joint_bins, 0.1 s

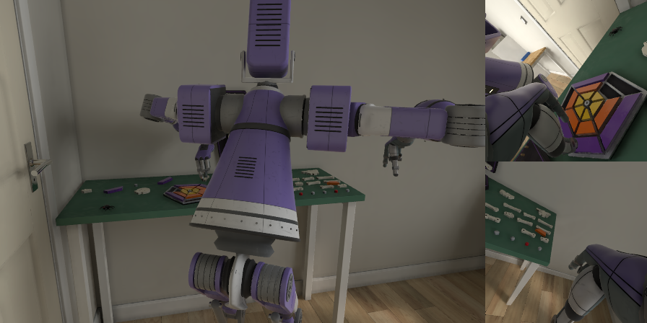R joints 115 113 -90 129 84 -50 8, 360 -405 161, 0 0 -100, 98 18 0, 72, tips 15 -12 123, 15 106 124, 6 44 74, -10 40 66. L joints 119 65 -112 97 118 -99 -147, 351 320 68, -7 -14 -99, 99 10 -8, 17, tips 15 -24 124, 15 -69 125, 6 -44 74, -10 -40 66. Torso joints 405. Base. Camera -866 -209 469, 93 27 -25, 28 -96 1

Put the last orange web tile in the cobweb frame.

128 128 128 128 128 128 128 190 128 128 128 128 128 128 128 128 128 128 128 128 128 139 132 129 135 135 148 46 128 128 128 128 128 128 128 128 128 128 128 128 128 128 128 128
